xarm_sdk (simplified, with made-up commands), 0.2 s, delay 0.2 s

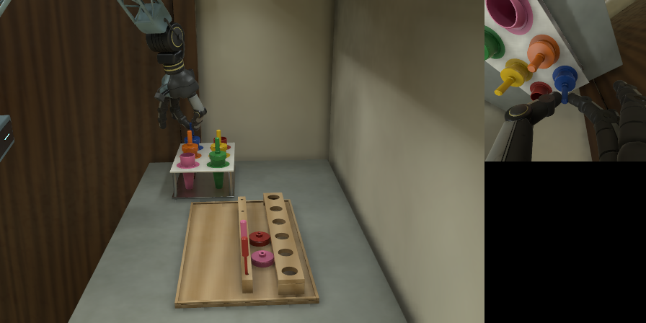R 675 280 167, 23 19 -96, -65 76 0, 8, tips 0 -18 175, 30 95 176, 0 13 178, -30 95 176. Camera 508 -1234 570, 20 92 -33, 98 -22 -2
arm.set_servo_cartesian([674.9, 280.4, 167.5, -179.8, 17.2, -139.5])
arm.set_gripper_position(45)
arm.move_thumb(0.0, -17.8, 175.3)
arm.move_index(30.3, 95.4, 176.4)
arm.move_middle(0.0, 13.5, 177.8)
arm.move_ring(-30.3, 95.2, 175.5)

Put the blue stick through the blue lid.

arm.set_servo_cartesian([675.0, 280.6, 162.7, -179.7, 17.2, -139.5])
arm.set_gripper_position(58)
arm.move_thumb(0.0, -18.8, 175.3)
arm.move_index(30.3, 95.1, 176.5)
arm.move_middle(0.0, 14.6, 177.8)
